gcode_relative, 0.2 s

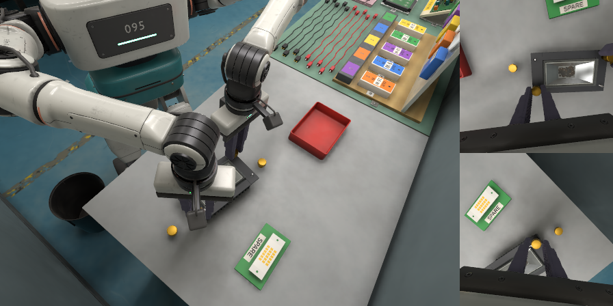R 580 -61 75, 0 0 -100, -56 -83 0, 30. L 484 90 76, 0 0 -100, 26 -97 0, 21. Base. Camera 763 -142 613, -43 34 -84, 53 85 7

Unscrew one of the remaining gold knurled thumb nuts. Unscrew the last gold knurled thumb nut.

T1 G91 G1 X0.0 Y0.0 Z0.0 A0.0 B0.0 C-25.8 S30.5
T2 G91 G1 X0.0 Y0.0 Z0.0 A0.0 B0.0 C25.3 S0.0
